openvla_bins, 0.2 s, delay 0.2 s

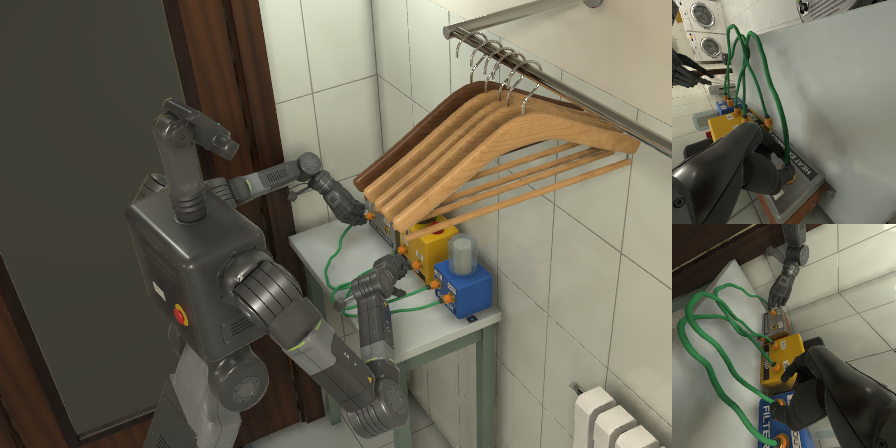R 157 149 1990, 56 42 72, -18 -78 60, 19, tips 15 23 124, 15 71 125, 6 44 74, -10 40 66, -21 39 60. L 74 -21 2329, 73 25 64, -26 -77 59, 0, tips 18 -41 123, 17 -62 127, 7 -45 62, -10 -43 56, -22 -42 51. Base. Camera 2163, -10 -82 -56

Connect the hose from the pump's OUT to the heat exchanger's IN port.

128 128 128 128 128 128 52 128 128 128 128 128 128 128 128 128 128 128 128 128 128 128 125 125 123 128 128 128 28 128 135 129 128 122 129 127 128 131 128 128 131 128 129 132 128 128 128
